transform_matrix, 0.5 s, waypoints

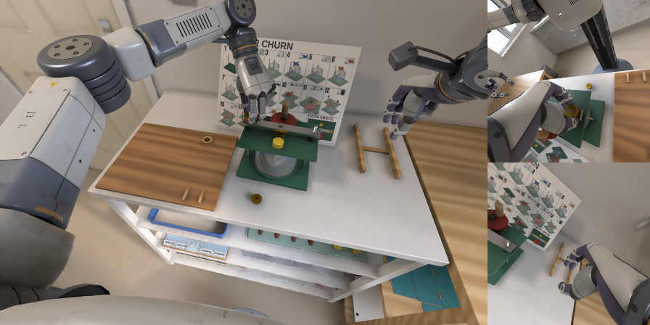R 532 -223 232, 0 0 -100, 100 -8 0, 36, tips 15 22 124, 23 72 126, 6 72 125, -10 41 66, -21 39 59. L 567 92 181, 0 -1 -100, 79 61 -1, 22, tips 15 -28 124, 24 -66 125, 6 -64 125, -10 -43 56, -22 -42 51. Base. Head 12 51. Camera 126 15 532, 62 13 -77, 21 -98 0
right matrix: 0.081 0.997 -0.001 0.532 0.997 -0.081 0.001 -0.223 0.001 -0.001 -1.000 0.232; gripper: 0.036; thumb: 0.015 0.022 0.124; index: 0.023 0.072 0.126; middle: 0.006 0.072 0.125; ring: -0.010 0.041 0.066; little: -0.021 0.039 0.059
left matrix: -0.611 0.792 -0.001 0.567 0.791 0.611 -0.014 0.092 -0.011 -0.009 -1.000 0.181; gripper: 0.022; thumb: 0.015 -0.028 0.124; index: 0.024 -0.066 0.125; middle: 0.006 -0.064 0.125; ring: -0.010 -0.043 0.056; little: -0.022 -0.042 0.051
base: 0.000 0.000 0.000
head: 0.208 0.882

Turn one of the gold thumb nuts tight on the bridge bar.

right matrix: 0.080 0.997 -0.001 0.531 0.997 -0.080 0.002 -0.222 0.002 -0.001 -1.000 0.232; index: 0.023 0.072 0.125
left matrix: -0.573 0.820 -0.001 0.566 0.820 0.573 -0.001 0.093 0.000 -0.001 -1.000 0.181; gripper: 0.030; thumb: 0.014 -0.025 0.124; index: 0.024 -0.070 0.125; middle: 0.006 -0.069 0.125; little: -0.021 -0.041 0.051
